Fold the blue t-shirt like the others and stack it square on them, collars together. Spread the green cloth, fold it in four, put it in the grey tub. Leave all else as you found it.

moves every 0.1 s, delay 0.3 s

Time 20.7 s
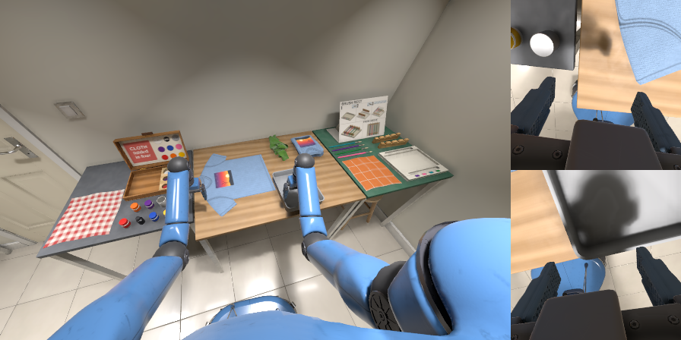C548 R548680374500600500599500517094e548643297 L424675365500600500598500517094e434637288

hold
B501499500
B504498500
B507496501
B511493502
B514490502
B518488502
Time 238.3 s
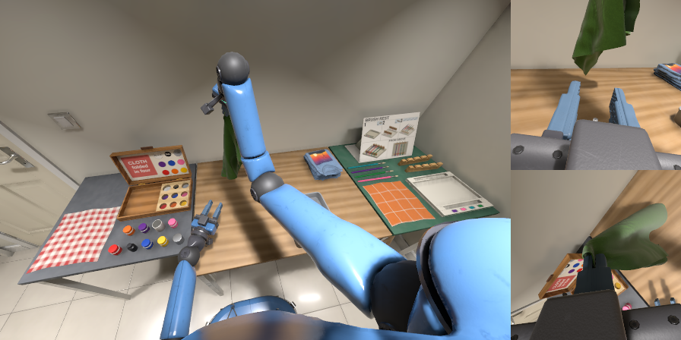C548 R471579399478578558579550464002e506600326 L453666355528500596596500472038e442654219

hold
hold
hold
hold
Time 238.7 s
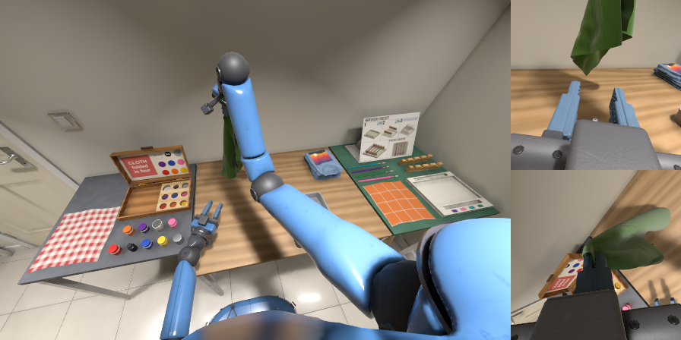C548 R471579399478578558579550464002e506600326 L453666355528500596596500472038e442654219

hold
hold
hold
hold
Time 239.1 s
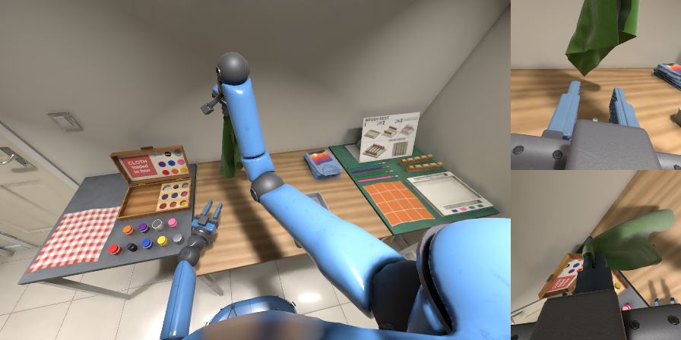C548 R471579399478578558579550464002e506600326 L453666355528500596596500472038e442654219

hold
hold
hold
hold
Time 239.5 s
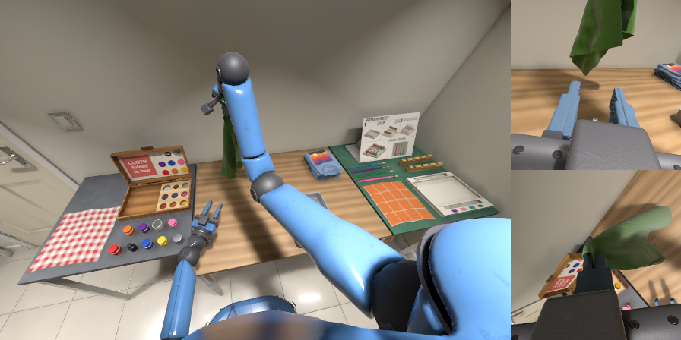C548 R471579399478578558579550464002e506600326 L453666355528500596596500472038e442654219

hold
hold
hold
hold
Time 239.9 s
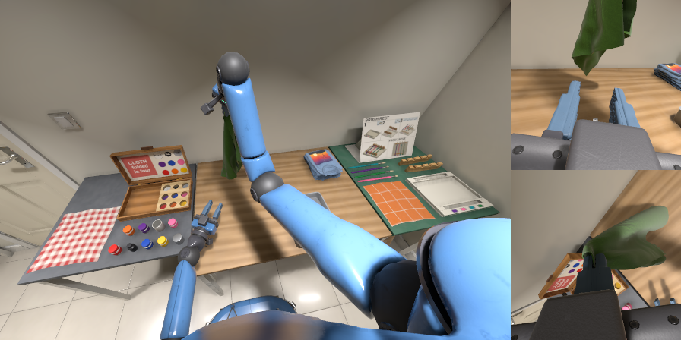C548 R471579399478578558579550464002e506600326 L453666355528500596596500472038e442654219

hold
hold
hold
hold
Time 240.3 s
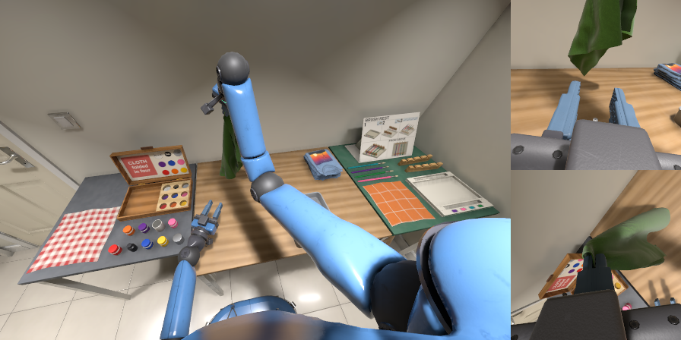C548 R471579399478578558579550464002e506600326 L453666355528500596596500472038e442654219

hold
hold
hold
hold
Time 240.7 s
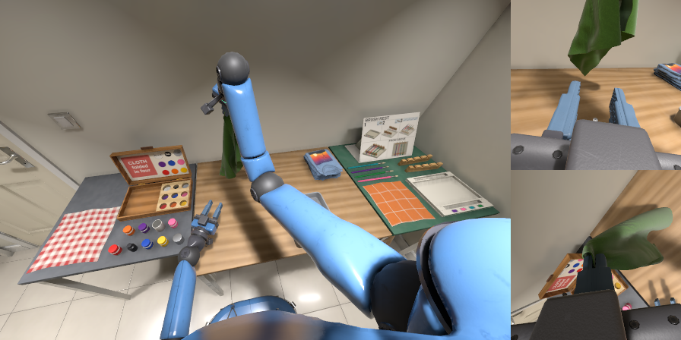C548 R471579399478578558579550464002e506600326 L453666355528500596596500472038e442654219

hold
hold
hold
hold
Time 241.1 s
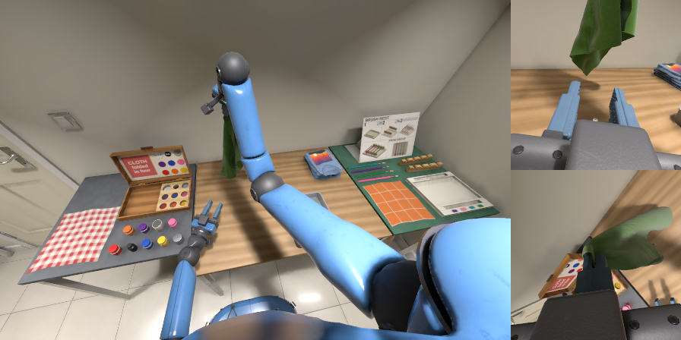C548 R471579399478578558579550464002e506600326 L453666355528500596596500472038e442654219

hold
hold
hold
hold
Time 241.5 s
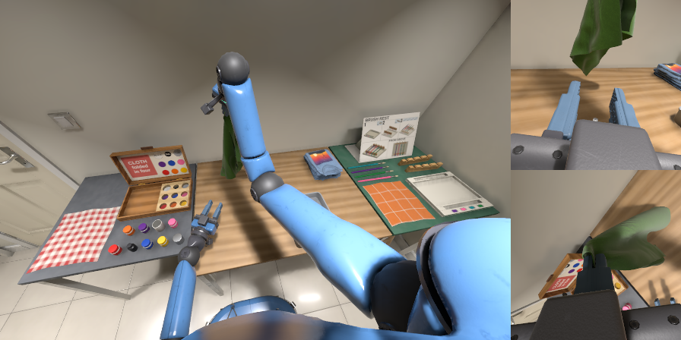C548 R471579399478578558579550464002e506600326 L453666355528500596596500472038e442654219

hold
hold
hold
hold
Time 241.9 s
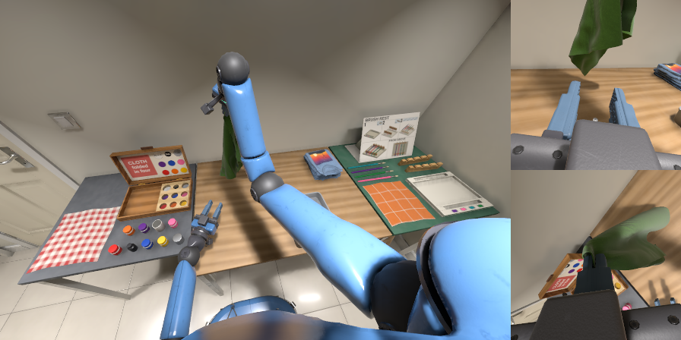C548 R471579399478578558579550464002e506600326 L453666355528500596596500472038e442654219

hold
hold
hold
hold
hold
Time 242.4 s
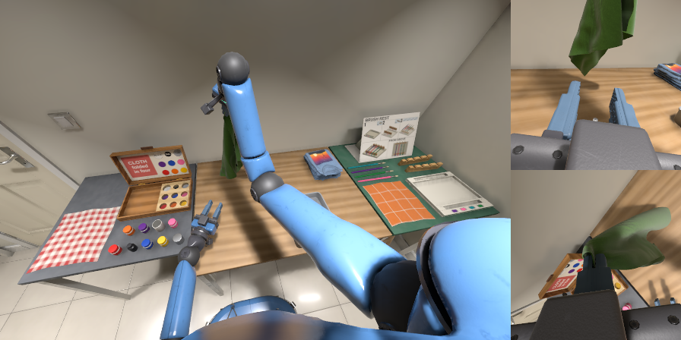C548 R471579399478578558579550464002e506600326 L453666355528500596596500472038e442654219

hold
hold
hold
L500499500499499500500
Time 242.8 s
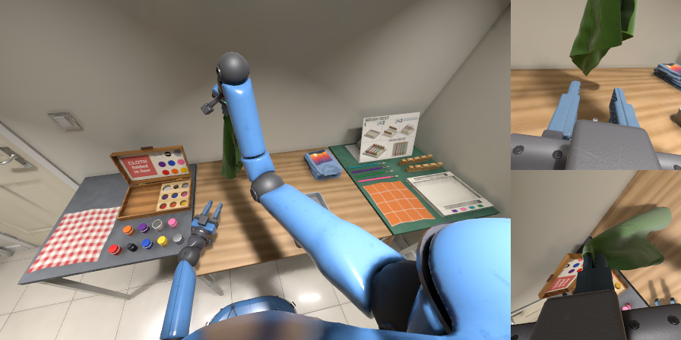C548 R471579399478578558579550464002e506600326 L453666355528500596596500472038e442654219

L501498500498499501497
L503497501496500501500
L504496502494499501500
L504494503492499502500
L505494504492499502500
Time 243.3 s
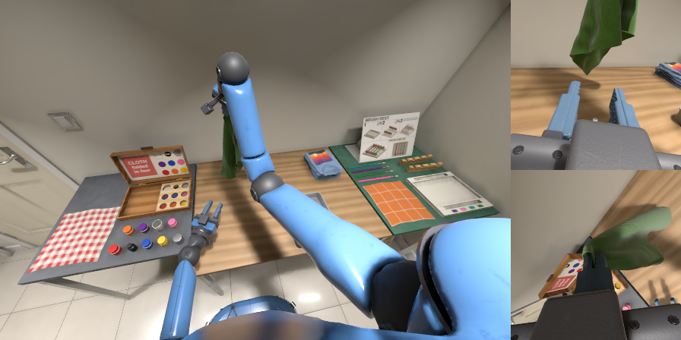C548 R471579399478578558579550464002e506600326 L454665355527502596596500473038e442654219

L506494505491498502500
L508494506491498502500
L508494506491498503500
L508494506491498503497
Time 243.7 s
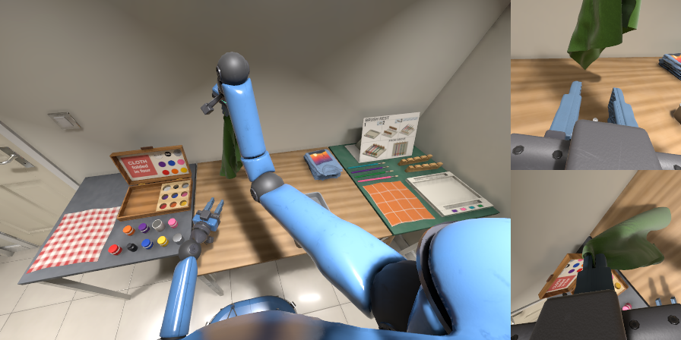C548 R471579399478578559579550464002e506600326 L456663356526514596597500474035e442654220

L509492508492496502500
L510492509495495501500
L512490511498494500500
L515490512499493500500
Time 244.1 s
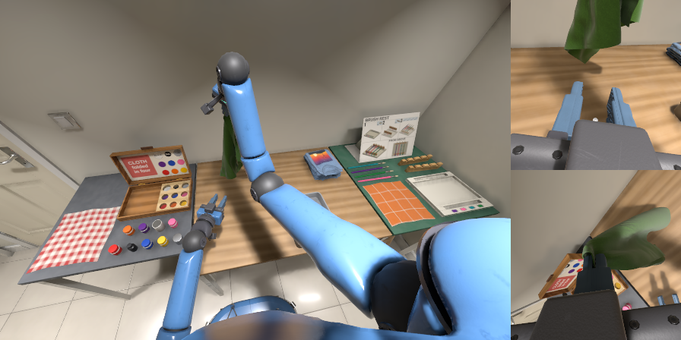C548 R471579399478578559579550464002e506600326 L460660359522528594597500477032e441654225

L518490514500492500500
L519489515500492500497
L518489515500492500500
L516491514500492500500
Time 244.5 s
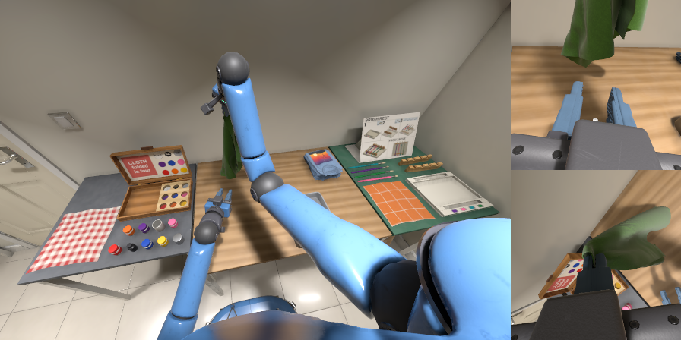C548 R471579399478578559579550464002e506600326 L466656364512531594599500487032e441655232

L514492513501492500497
L512493511502493500500
L509494509504494500500
L508495509506494501500
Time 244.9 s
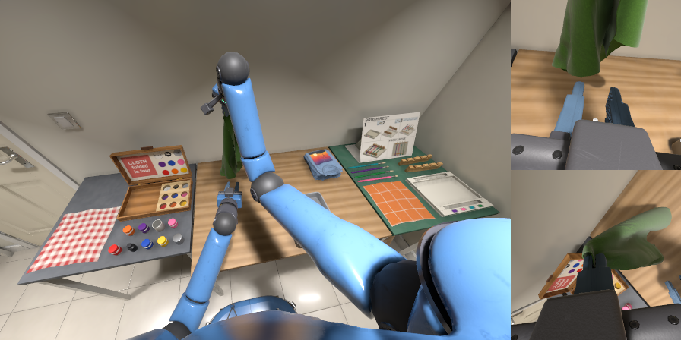C548 R471579399478578558579550464002e506600326 L473652371500531595600500500028e444655242

L508494509507494501500
L507494508507495501500
L506495507507495501500
L505496506507494501500
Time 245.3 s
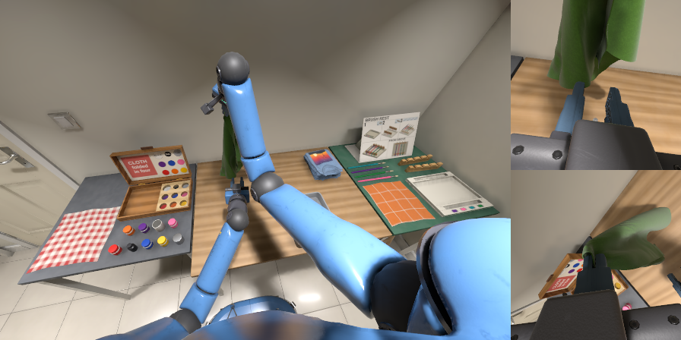C548 R471579399478578559579550464002e506600326 L478649376490524597600501510028e448654248

L503496505507494501500
L502497504506496501500
L501498503504497500500
L501498501503498500500
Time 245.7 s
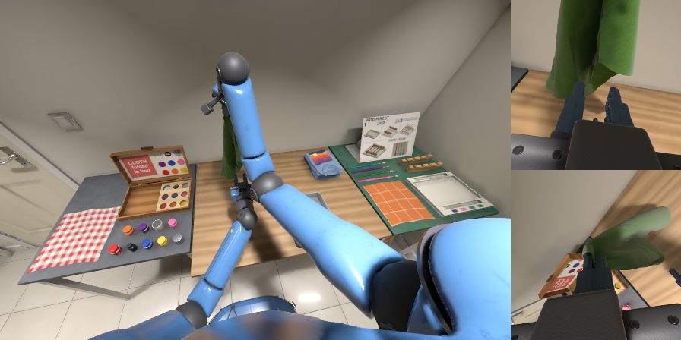C548 R471579399478578558579550464002e506600326 L480647379482513597598501519028e452653252

L501499500
hold
hold
L499500503
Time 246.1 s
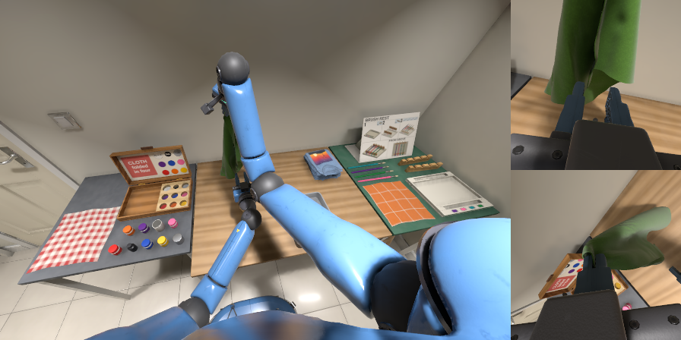C548 R471579399478578558579550464002e506600326 L481646380477507597597500523028e453652254

L499500505
L499500506
L499500507
L499500507
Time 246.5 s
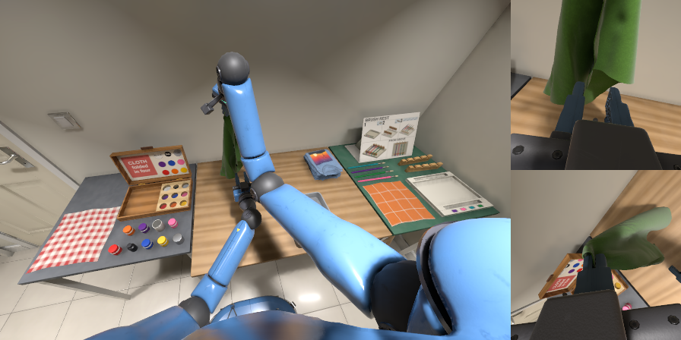C548 R471579399478578559579550464002e506600326 L480647381478507597597500522028e453652255

L499500507
L499500507
L499500507
L499500507
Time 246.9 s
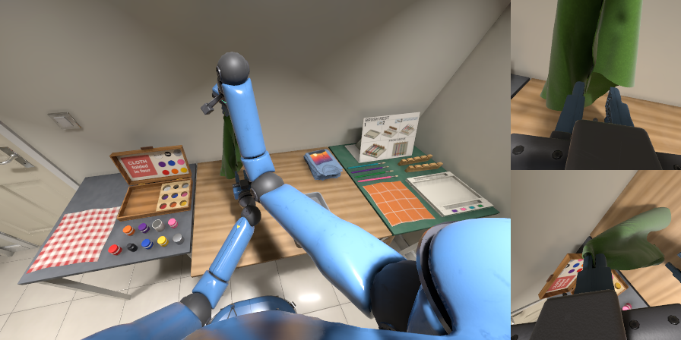C548 R471579399478578558579550464002e506600326 L480647384477507597597500523028e454651257

L498500507
L498500508
L498500508
L498500508
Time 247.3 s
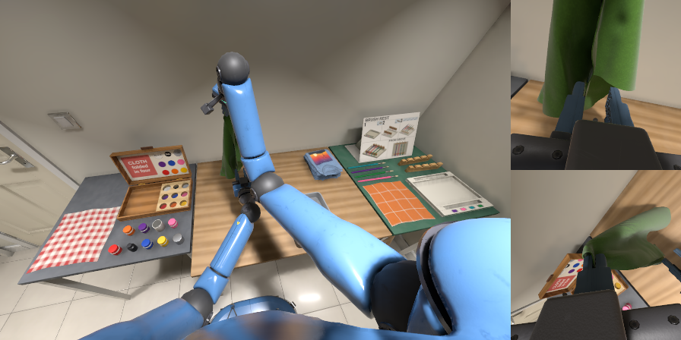C548 R471579399478578558579550464002e506600326 L480647387478507597597500522028e455650260

L498500508
L497500508
L497500507
L499500504
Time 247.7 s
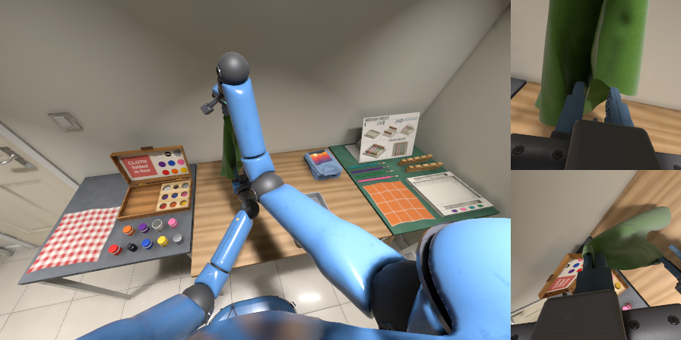C548 R471579399478578558579550464002e506600326 L479647391478507597597500523028e456649262

L500499501
hold
hold
hold
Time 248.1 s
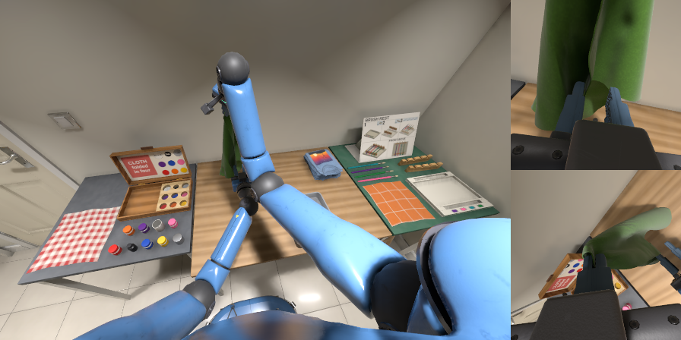C548 R471579399478578558579550464002e506600326 L478647393478507597597500523028e456648265

L500500500
hold
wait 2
L500500501
L500500502500500500497
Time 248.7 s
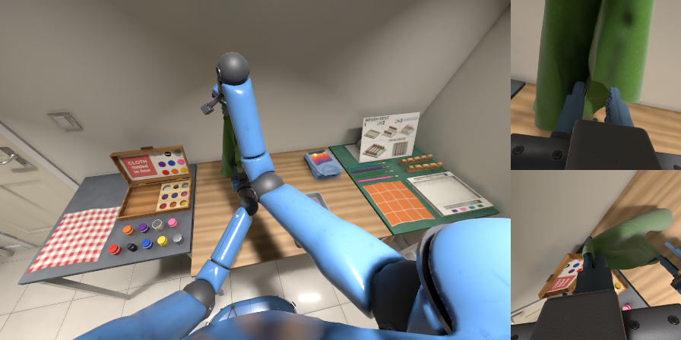C548 R471579399478578558579550464002e506600326 L478647394478507597597500523028e456648265

L500500502
L499500501500500500489
hold
L498499499500500500492
L498499499
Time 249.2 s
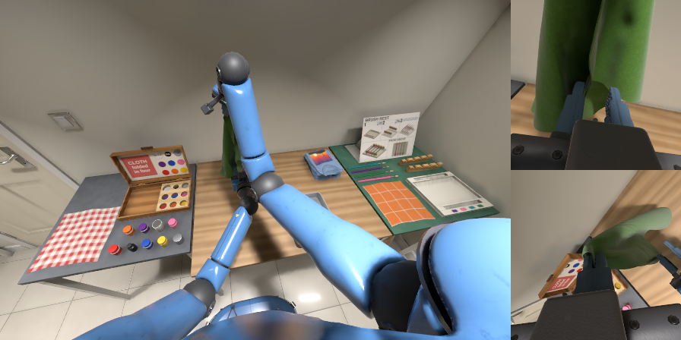C548 R471579399478578558579550464002e506600326 L478647394478507597597500523026e456648265

L497500499500500500492
hold
L498500499
hold
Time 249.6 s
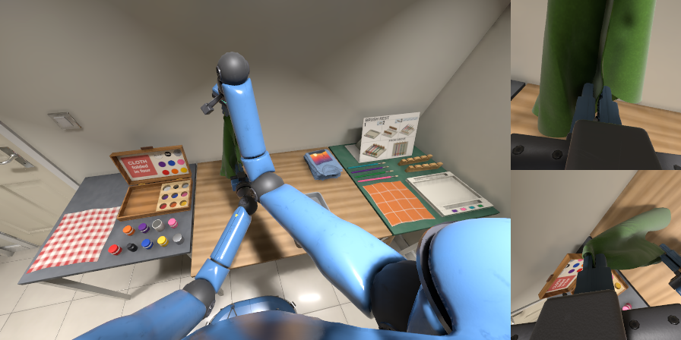C548 R471579399478578558579550464002e506600326 L477647394478507597597500522008e456648265

hold
L500499500
hold
hold
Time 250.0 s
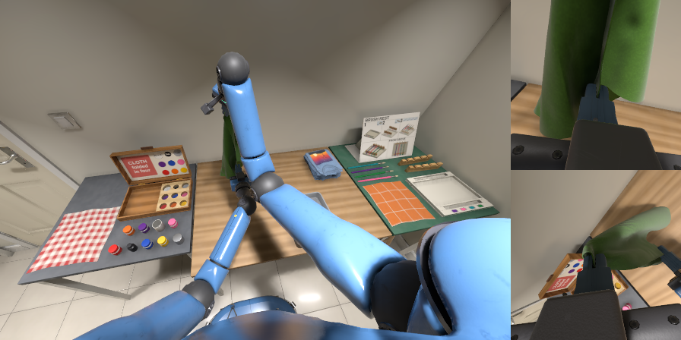C548 R471579399478578558579550464002e506600326 L476647394478507597597500522002e456649265

hold
hold
hold
hold
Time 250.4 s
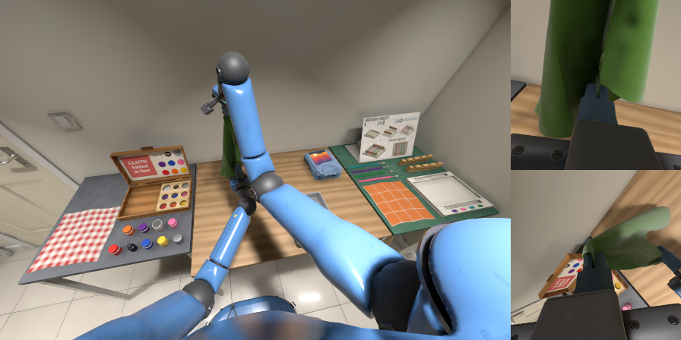C548 R471579399478578558579550464002e506600326 L476647394478507597597500522002e456648265

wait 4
R500500500500500501500 L501499497
L501499494499501501500
R500501500499500502500 L502498489497503502500
R500501501 L502498484496504502500
R501502502499500502500 L502497480496505502500
R501503502498500503500 L502496478496506503500
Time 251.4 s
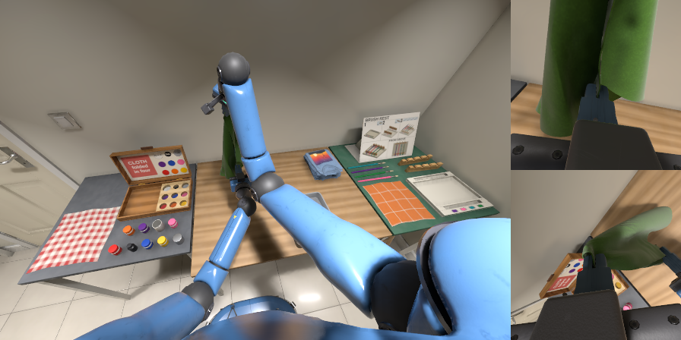C548 R471580399477578558578550464002e506600326 L476647392479508597598501521002e455649264

R502504502498500503500 L502496478495506503500
R502504502499500503500 L501496480495506503500
R502504502499499503500 L500495481495506503500
R502504503498499503500 L500495482495506503500
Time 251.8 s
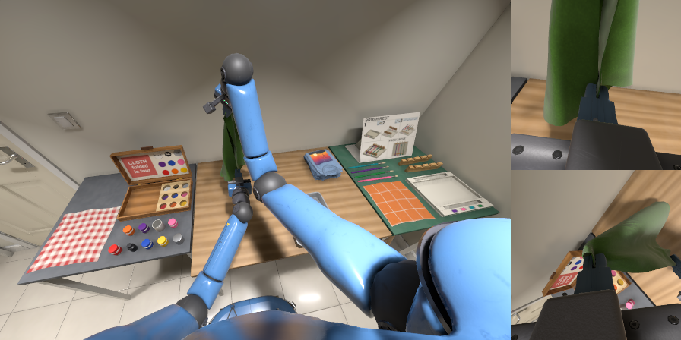C548 R472581400474579556576552462002e508600327 L477646383486514598599506513002e452652256

R502504503498500503500 L499495484495506503500
R503504502498500503500 L498495485495506503500
R502505502 L497495487495505503500
R502506503499499502500 L497494489495505503500
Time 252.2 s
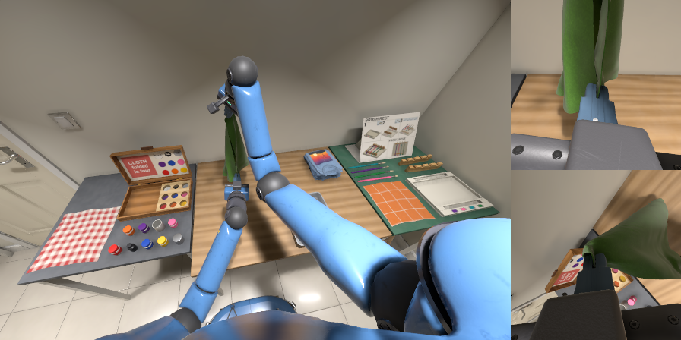C548 R472583401470579554574555462002e510601327 L477644375494522597599511503002e448653249

R503506503498499503500 L496493491495507505500
R504505503498500504500 L495493493496507507500
R503505503498500504500 L493492494498507508500
R503506502498499504500 L490491494499508509500
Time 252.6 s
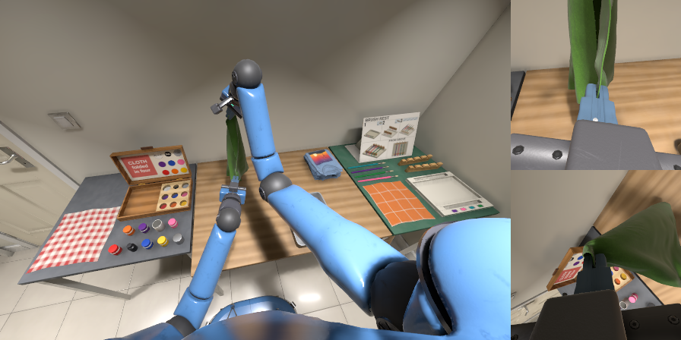C548 R473586402467579552573556461002e513603328 L476641370502529596598516494002e446654245

R505506502497499504500 L486490494499508510500
R505507503497500504500 L484490494498508510500
R505508503498500504500 L482490494498508510500
R505508503498499504500 L481489494499508510500
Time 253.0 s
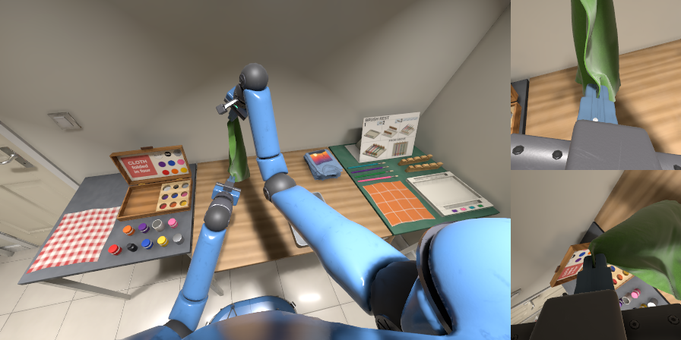C548 R475588404462578549570559460002e516604328 L472638367509533594594528481002e445654244

R505508503497499504500 L481489494499508511500
R505508503497499505500 L481489494499508511500
R505507503498499505500 L481489495499508510500
R505508503498500504500 L481490496498508510500
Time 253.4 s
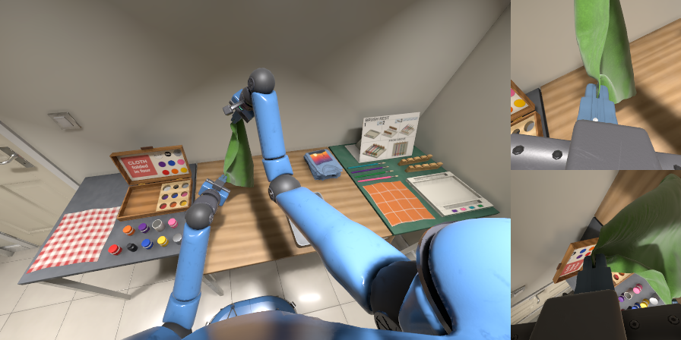C548 R477592405456578545567562458002e520606329 L464633364515537592586542469002e443654244

R505508503498500504500 L483491496498508510500
R505507503498499504500 L484491497499507510500
R504507502497499504500 L485492499499505510500
R504508502497500504500 L485492501499503510500
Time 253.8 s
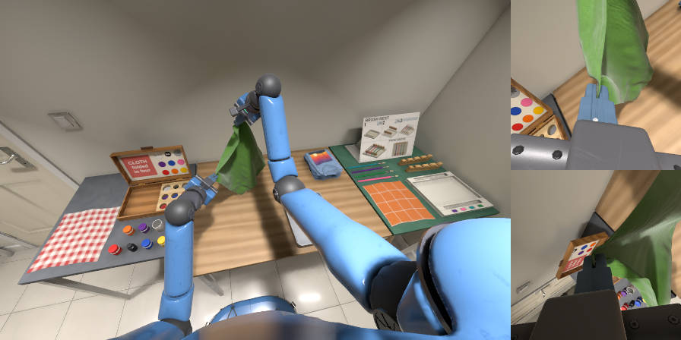C548 R479596407451576542563564456002e524608329 L455629362520541589574553458002e442654247

R504508503498500504500 L486492503499502510500
R504507503498499504500 L485493506499501510500
R504508502498499504500 L485493508500502510500
R503508502498500504500 L486493509500502510500
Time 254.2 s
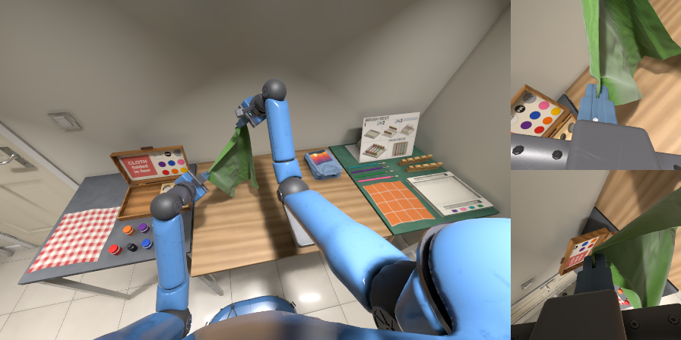C548 R481599408446575539559566454002e527610329 L449625362520546587561563453002e441653252

R503507503497500504500 L486493511500502510500
R503507502497499504500 L486493512499502510500
R503507502498499504500 L486494513499501510500
R503508502498499504500 L487494513500501510500
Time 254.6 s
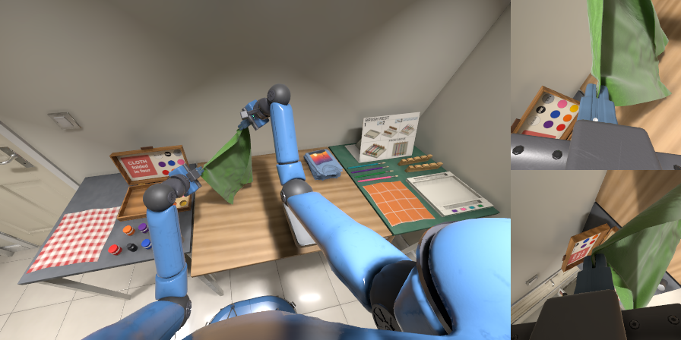C548 R483603409441573536555568452002e530612328 L442622366515549586550571451002e439651259

R504507501498499504500 L489494513500502510500
R504507500497500504500 L489495513499502510500
R503506500497500504500 L490496513499501509500
R503506500498499504500 L491496513499500508500
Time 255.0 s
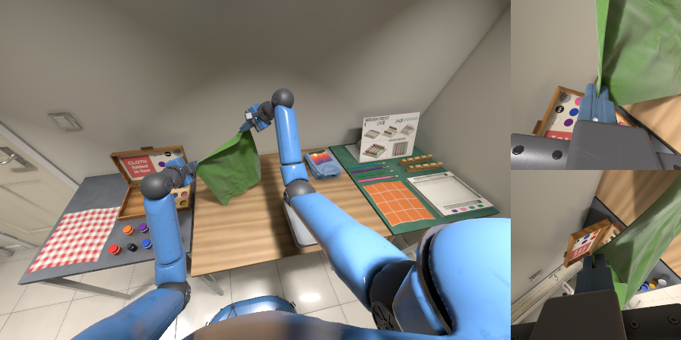C548 R484606410436570532552570451002e533613328 L436620372510551585537578449002e437649267

R503506499498499504500 L491496513499499508500
R504507499498500503500 L491497513499499507500
R504506499498500503500 L492497514499499506500
R503506499498500503500 L491497515499498506500
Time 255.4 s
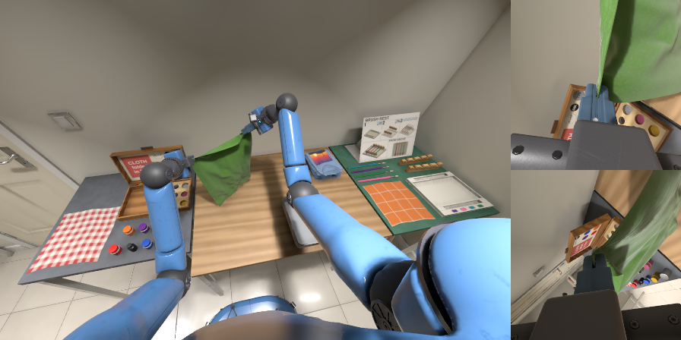C548 R486609410432567529548571449002e536614328 L432618378504554584526581447002e437646274

R503505498498499503500 L492497516499498506500
R503505498499499503500 L492497516498498506500
R503505498499500503500 L492497517498498506500
R504505497498500503500 L493497517499499506500
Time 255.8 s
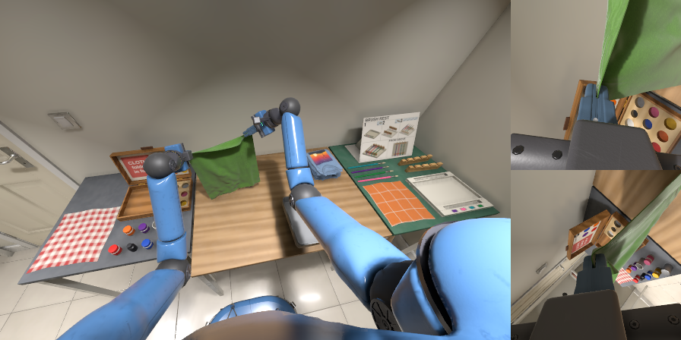C548 R487612410429565526545571446002e537616327 L428617385496555583519582446002e436642280

R503505497498499503500 L495498515499499506500
R502504497498499503500 L496499513499499505500
R502502498499500502500 L497499510500499503500
R501501499 L498499506500499502500
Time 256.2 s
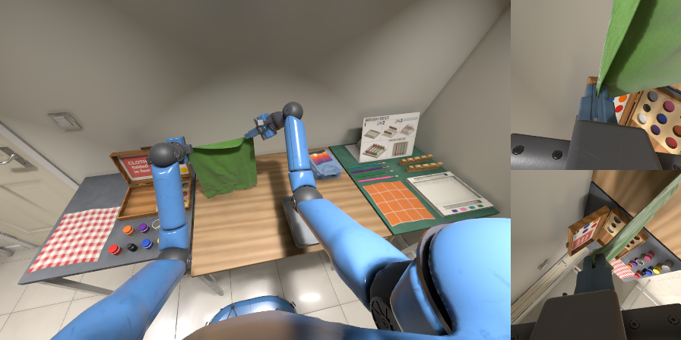C548 R489615409426562524543572445002e539618326 L425616392490557582513582444002e436638286

L499499502
R500500499
hold
hold
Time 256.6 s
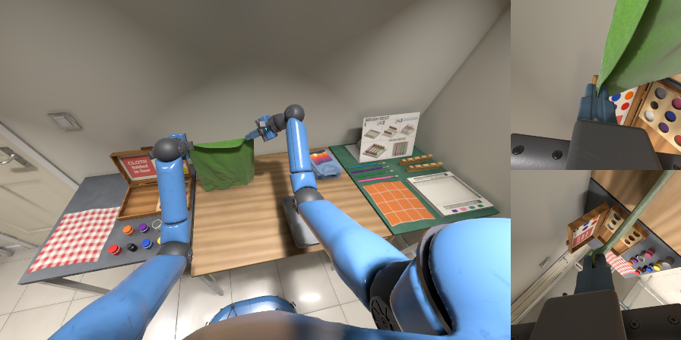C548 R489616408424561523541572444002e540619325 L424616396486557581510582444002e437636289

hold
hold
hold
hold
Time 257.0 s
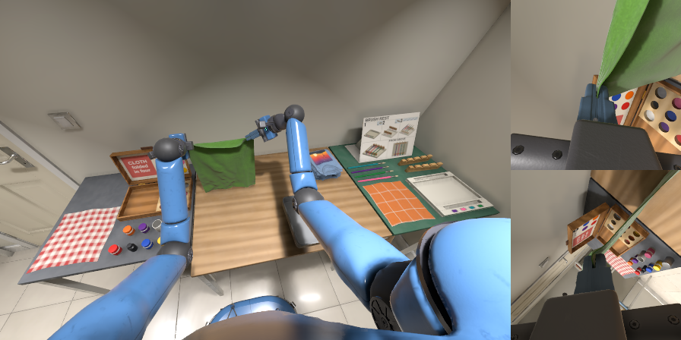C548 R489616408424561523541572445002e540619325 L424616396486557581510582444002e437636290

hold
hold
hold
hold
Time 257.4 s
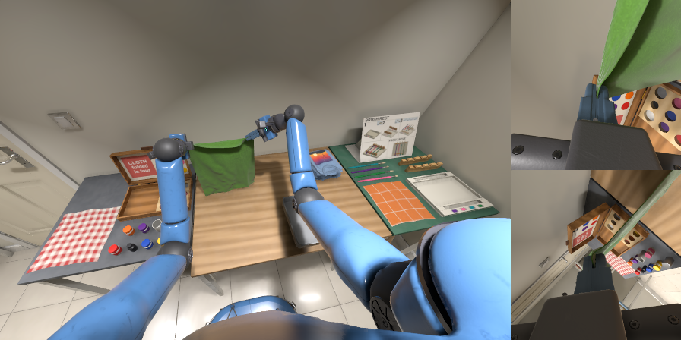C548 R489616408424561523541572444002e540619325 L424616396486557581510582444002e437636290

hold
hold
hold
hold
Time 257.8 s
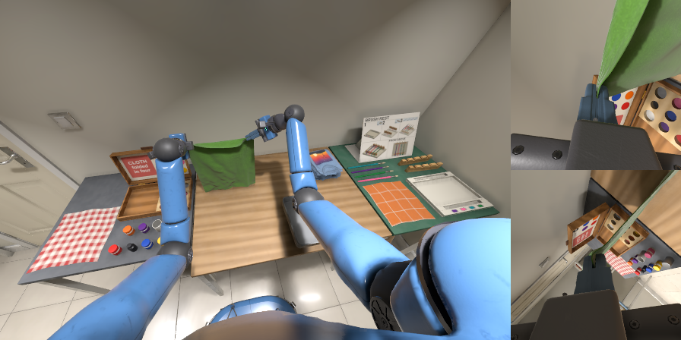C548 R489616408424561523541572445002e540619325 L424616396486557581510582444002e437636290

hold
hold
hold
hold
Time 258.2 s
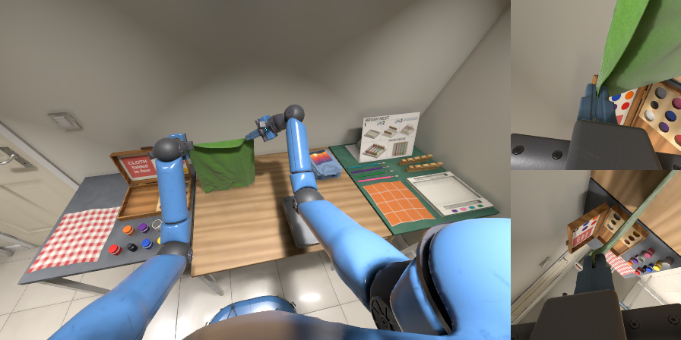C548 R489616408424561523541572445002e540619325 L424616396486557581510582444002e437636290

hold
hold
hold
hold
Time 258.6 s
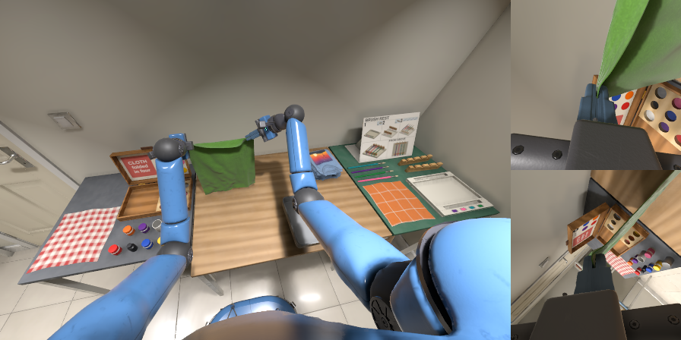C548 R489616408424561523541572445002e540619325 L424616396486557581510582444002e437636290

hold
hold
hold
hold
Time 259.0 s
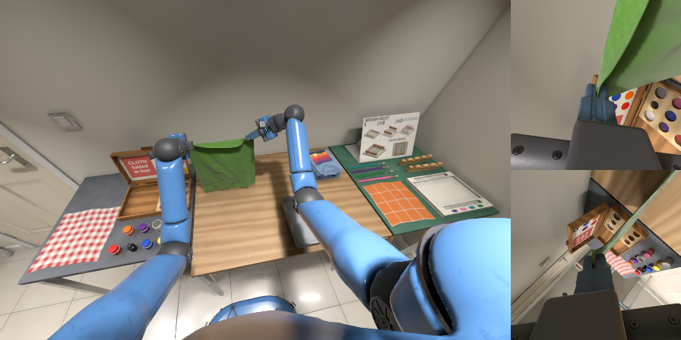C548 R489616408424561523541572445002e540619325 L424616396486557581510582444002e437636290

hold
hold
hold
hold
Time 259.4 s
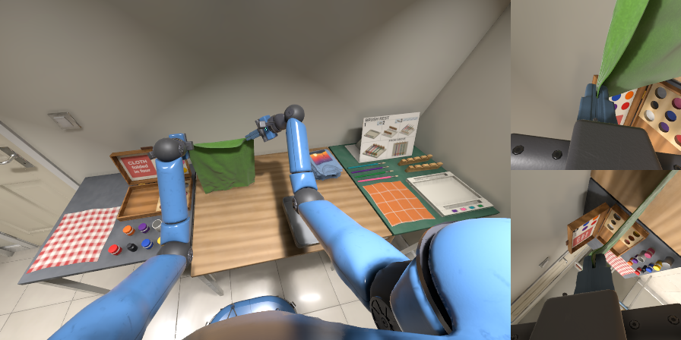C548 R489616408424561523541572445002e540619325 L424616396486557581510582444002e437636290

hold
hold
hold
R500500501 L500500501
